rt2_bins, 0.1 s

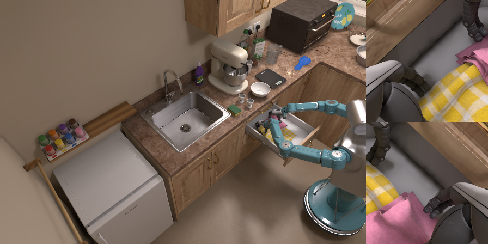R 752 -22 648, -2 7 -100, 100 9 -2, 65, tips 15 7 124, 21 87 125, 4 87 125. L 751 134 645, -2 -7 -100, -100 8 2, 64, tips 15 -8 124, 21 -86 125, 4 -87 125. Base. Camera 4 1466 2399, 54 -38 -75, -63 -78 -6

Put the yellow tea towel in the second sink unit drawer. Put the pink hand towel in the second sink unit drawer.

0 129 128 128 128 128 128 63 128 127 128 128 129 128 128 129 128 129 128 128 128 128 128 64 128 129 128 128 127 128 128 127 128 128 128 128
